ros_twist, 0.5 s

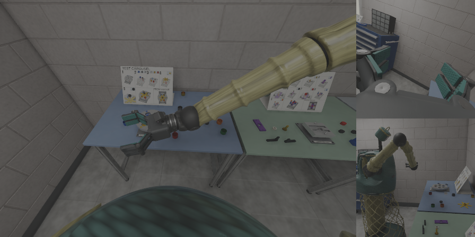R 294 275 1144, -57 82 -7, 82 57 4, 112. Camera 126 27 1466, 66 24 -71, 34 -94 0

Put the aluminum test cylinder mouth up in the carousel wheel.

twist: {linear: {x: -0.028, y: 0.028, z: 0.000}, angular: {x: 0.00, y: 0.00, z: 0.10}}
gripper: {position: 0.112}
